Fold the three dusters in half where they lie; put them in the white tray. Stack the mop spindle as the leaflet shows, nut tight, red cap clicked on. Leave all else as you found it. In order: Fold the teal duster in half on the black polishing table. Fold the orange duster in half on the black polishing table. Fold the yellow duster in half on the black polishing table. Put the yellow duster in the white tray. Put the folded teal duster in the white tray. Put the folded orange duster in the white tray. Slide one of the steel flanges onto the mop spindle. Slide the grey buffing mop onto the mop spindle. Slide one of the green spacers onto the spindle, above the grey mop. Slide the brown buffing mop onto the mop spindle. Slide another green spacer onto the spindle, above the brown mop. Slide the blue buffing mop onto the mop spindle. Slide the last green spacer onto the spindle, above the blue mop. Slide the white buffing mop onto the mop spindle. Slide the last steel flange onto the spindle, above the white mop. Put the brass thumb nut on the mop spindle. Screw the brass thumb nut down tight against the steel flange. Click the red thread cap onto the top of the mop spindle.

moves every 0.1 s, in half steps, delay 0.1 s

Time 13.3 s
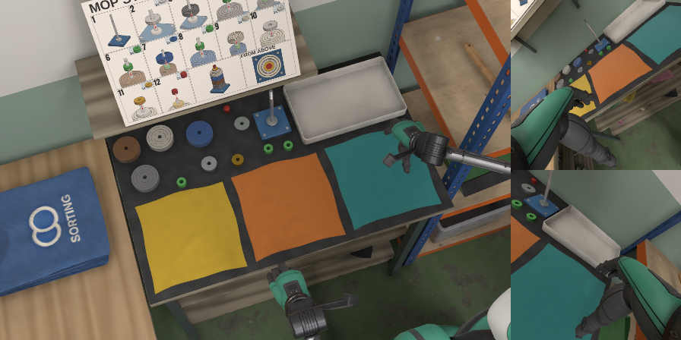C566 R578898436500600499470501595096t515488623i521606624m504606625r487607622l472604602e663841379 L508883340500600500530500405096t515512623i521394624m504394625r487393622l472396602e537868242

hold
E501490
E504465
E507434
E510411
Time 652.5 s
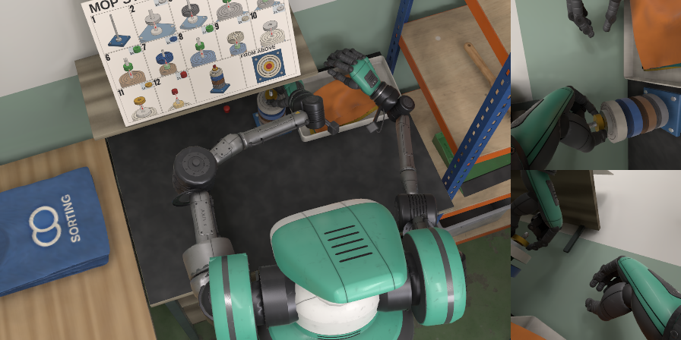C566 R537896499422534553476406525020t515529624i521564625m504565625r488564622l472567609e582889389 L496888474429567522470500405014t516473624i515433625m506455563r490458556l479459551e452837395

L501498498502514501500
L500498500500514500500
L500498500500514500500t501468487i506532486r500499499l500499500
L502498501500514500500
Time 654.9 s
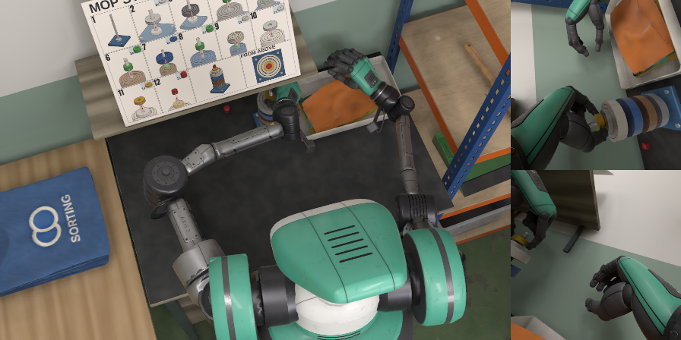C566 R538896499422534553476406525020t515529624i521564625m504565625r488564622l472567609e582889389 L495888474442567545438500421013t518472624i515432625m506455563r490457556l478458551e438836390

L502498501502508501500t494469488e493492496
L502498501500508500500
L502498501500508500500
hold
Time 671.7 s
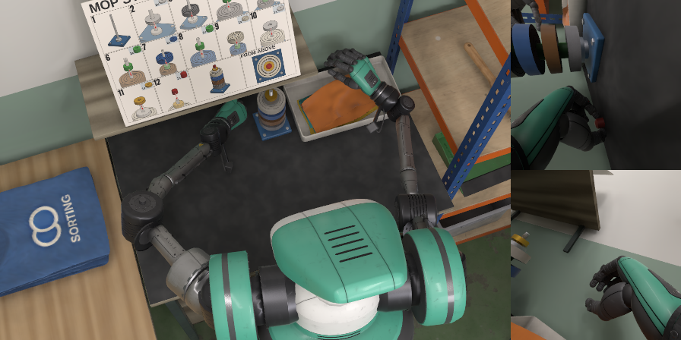C566 R538896499422534553477406525020t515529624i521564625m504565625r488564622l472567609e582889389 L463926485465564568411500454006t515469624i516438626m507457574r490460566l478461560e422855377

Lt501495498i501509497m500500497r500500497l501499498
hold
Lt501492498m500500497r500500497l501500497
Lm500500497r500500497l501500498
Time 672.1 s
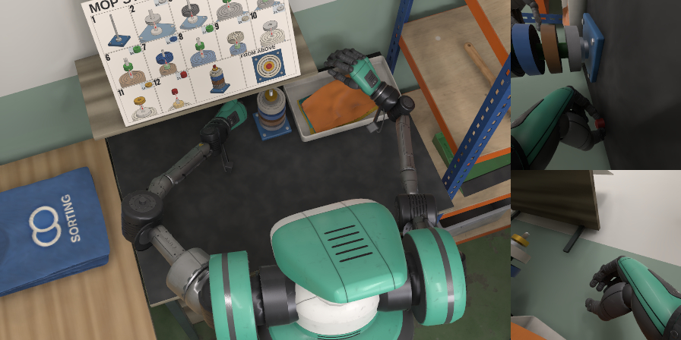C566 R538896499422534553477406525020t515529624i521564625m504565625r488564622l472567609e582889389 L463926485465564568411500454006t515469624i516441625m507457572r490460564l479460558e422855377

Lm500500497l500500498
Lm500500497r500500497l500500498
hold
Lm500500497r500499497l500499498
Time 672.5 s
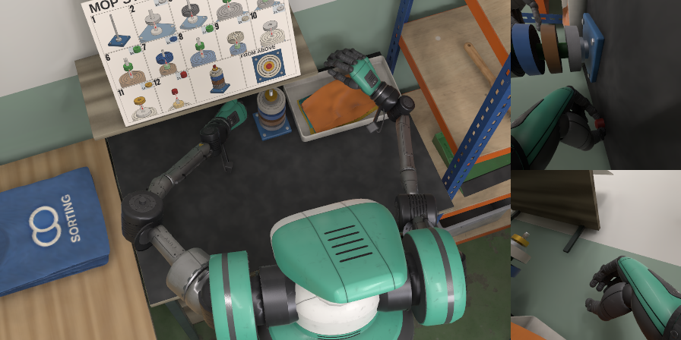C566 R538896499422534553477406525020t515529624i521564625m504565625r488564622l472567609e582889389 L463926485464564568411500454005t515469624i516441625m507456567r490460559l479460554e422855377

hold
Lm500500497r500499498l500499498
hold
hold
Lm500499498r500499499l500499499
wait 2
L502498499
hold
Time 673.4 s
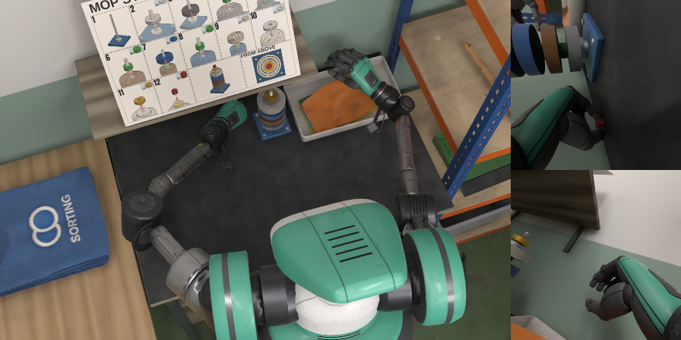C566 R538896499422534553477406525020t515529624i521564625m504565625r488564622l472567609e582889389 L463926485464564568411500454006t515469624i516441625m507455563r490458557l478458551e422855377

hold
L500496500
L499484498
L498472493
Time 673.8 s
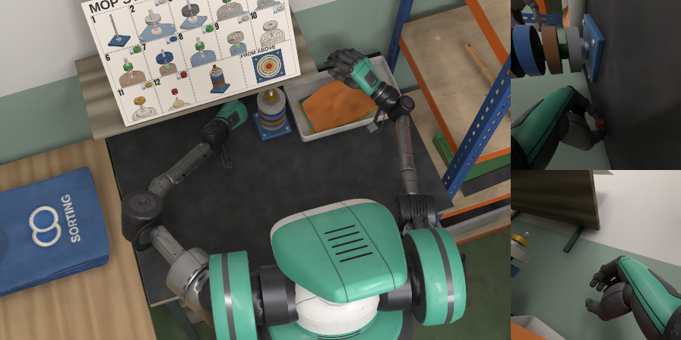C566 R538896499422534553477406525020t515529624i521564625m504565625r488564622l472567609e582889389 L463926485465564568411500454006t515469624i516441625m507455563r490458557l478458551e422854377

L499464489
L500462485
L501462482
L504460478500498500500
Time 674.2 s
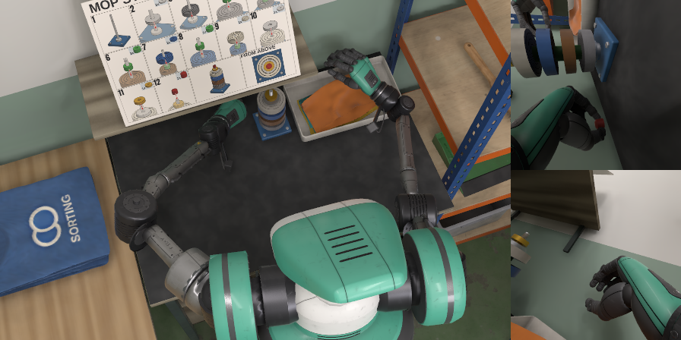C566 R538896499422534553477406525020t515529624i521564625m504565625r488564622l472567609e582889389 L463918482465564568411500454006t515469624i516441625m507455563r490458557l478458551e418848374

L504462470
L505462464500498500500
L508460463500496500500
L510460463500496500500
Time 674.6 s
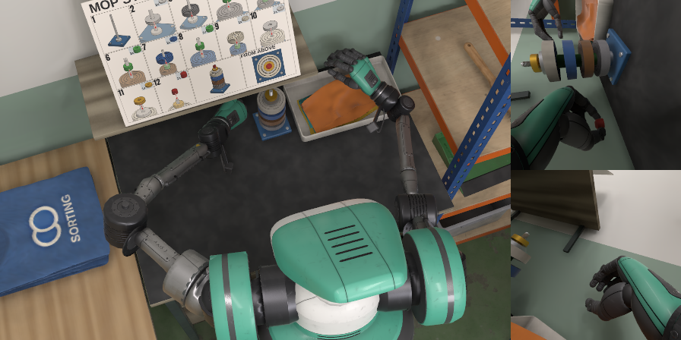C566 R538896499422534553477406525020t515529624i521564625m504565625r488564622l472567609e582889389 L464910476463564567412500452006t515469624i516441625m507455563r490458557l478458551e413844369

L512458464500496500500
L514458464500496500500
L520454464500496500500
L526454464499496502500r500499499
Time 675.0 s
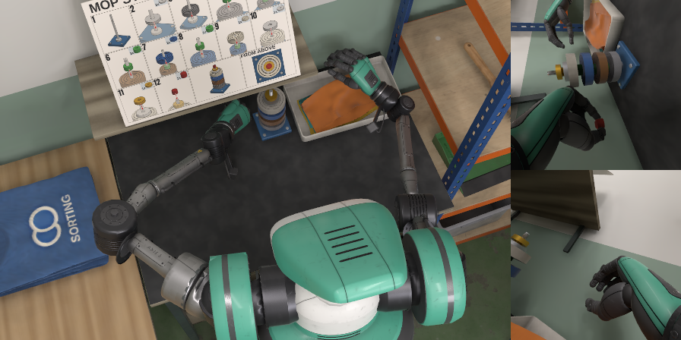C566 R538896499422534553477406525020t515529624i521564625m504565625r488564622l472567609e582889389 L466901468462564566414501449006t515469624i516441625m507455563r490458557l478458551e410841365

L532454467499496502500e497474497
L535456470498496499500
L535456476500496500500
L535460485500494500500
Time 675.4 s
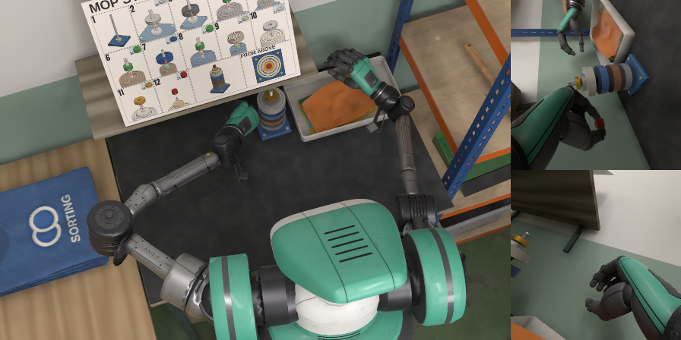C566 R538896499422534553477406525020t515529624i521564625m504565625r488564622l472567609e582889389 L473892461459564565415500447006t515469624i516441625m507455563r490457556l478458551e410837365

L534462497500494500500
L532466504498494499500
L536468512500494500500
L540468515500494500500
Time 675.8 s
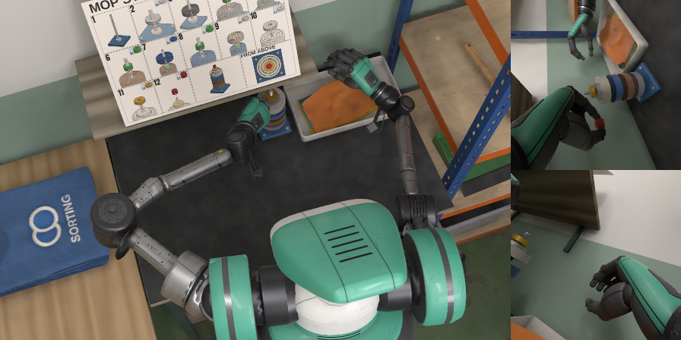C566 R538896499422534553476406525020t515529624i521564625m504565625r488564622l472567609e582889389 L480884460457564563418500443006t515469624i516441625m507455563r490457556l478458551e414834370

L541474517500494500500
L540476519500494500500
L538484520500496500500
L534490521500498500500e534490530
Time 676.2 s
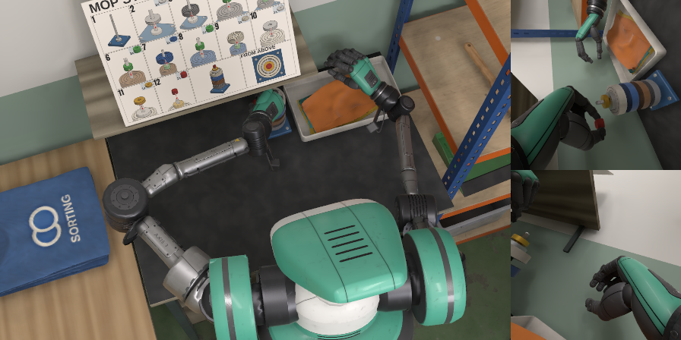C566 R538896499423534553476406525020t515529624i521564625m504565625r488564622l472567609e582889389 L488879464454564561420500440006t515469624i516441625m507455563r490457556l478458551e421832378

L528496526
L523500531
L515504535
L512504534
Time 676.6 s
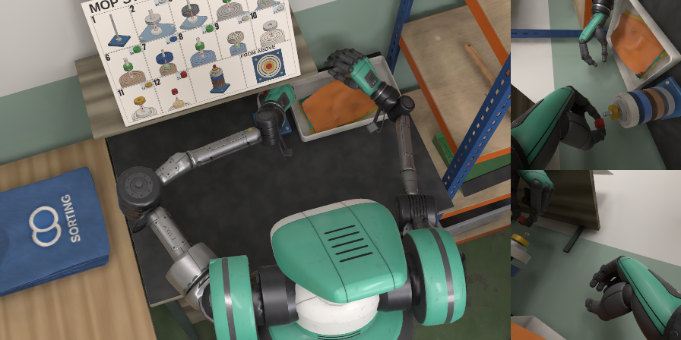C566 R538896499423534553477406525020t515529624i521564625m504565625r488564622l472567609e582889389 L494878470453564561421500439006t515469624i516441625m507455563r490457556l478458551e427832383

L507502520
hold
hold
hold
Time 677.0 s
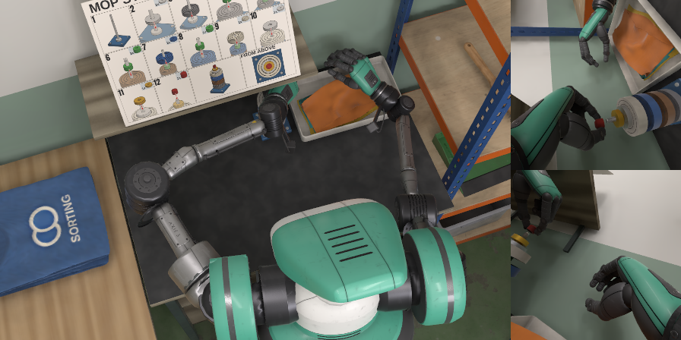C566 R538896499422534553477406525020t515529624i521564625m504565625r488564622l472567609e582889389 L495879474453564561421500439006t515469624i516441625m507455563r490457556l478458551e429832384

hold
L500500500501500496500
L500502500500498492500
L501502498501498490500
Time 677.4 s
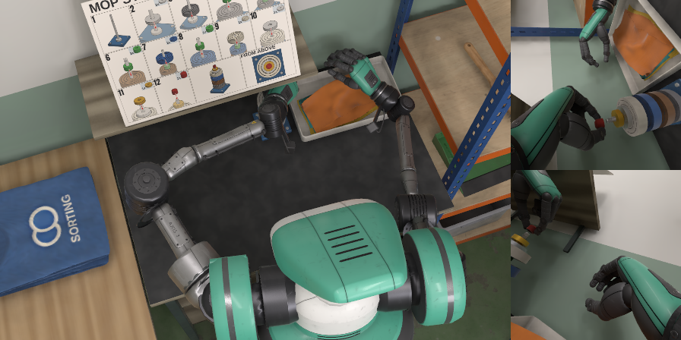C566 R538896499422534553477406525020t515529624i521564625m504565625r488564622l472567609e582889389 L495879474454565561421502439006t515469624i516441625m507455563r490457556l478458551e428833384

L501502498501500490500
hold
hold
L500498500
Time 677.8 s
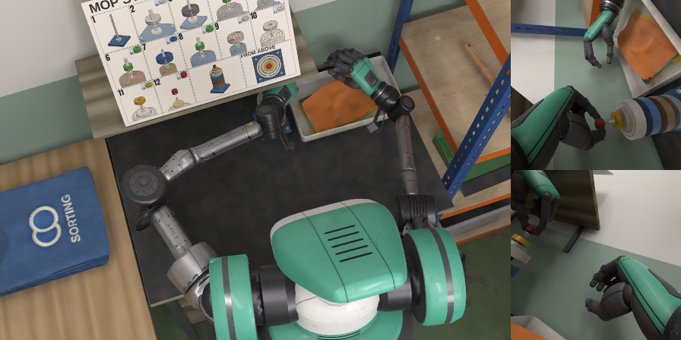C566 R538896499422534553477406525020t515529624i521564625m504565625r488564622l472567609e582889389 L496879474458567561421506439006t515469624i516441625m507455563r490457556l478458551e427834383

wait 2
L500502500
L501504498
L501506498
L500506500
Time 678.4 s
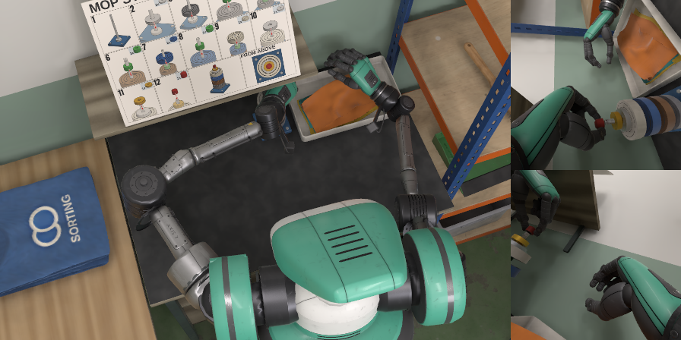C566 R538896499422534553477406525020t515529624i521564625m504565625r488564622l472567609e582889389 L496880474458567561421506439006t515469624i516441625m507455563r490457556l478458551e427834383

L500506500
L500506500
L500504500
L500504500
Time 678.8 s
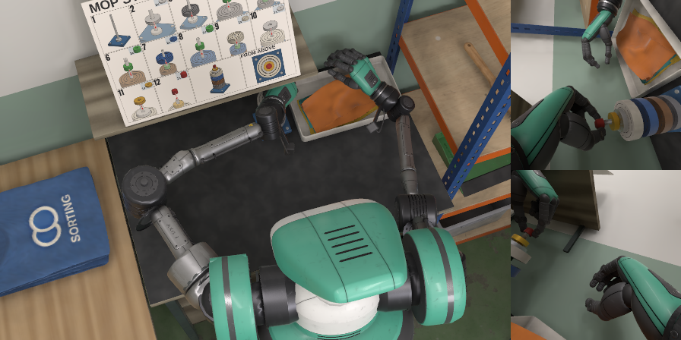C566 R538896499422534553477406525020t515529624i521564625m504565625r488564622l472567609e582889389 L496881474458567561421506439006t515469624i516441625m507455563r490457556l478458551e427835383

L501504498
L501506498
L498506499
L498504499
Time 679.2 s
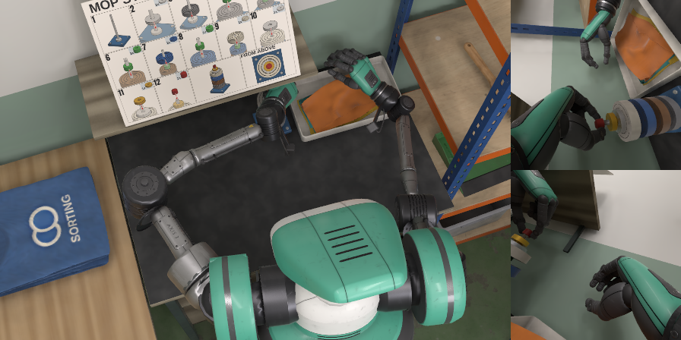C566 R538896499422534553477406525020t515529624i521564625m504565625r488564622l472567609e582889389 L496882474458567561421506439006t515469624i516441625m507455563r490457556l478458551e427835383

L500504500
Lt502491498i501508498
L500500500t503488497i502510497
Li502511497
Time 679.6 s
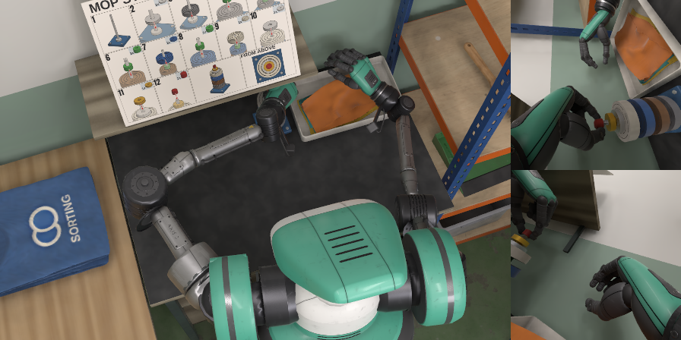C566 R538896499422534553477406525020t515529624i521564625m504565625r488564622l472567609e582889389 L496883474458567561421506439005t514468624i516440625m507455563r490457556l478458551e427836383

Lt503488496i502512496
hold
hold
L500500500
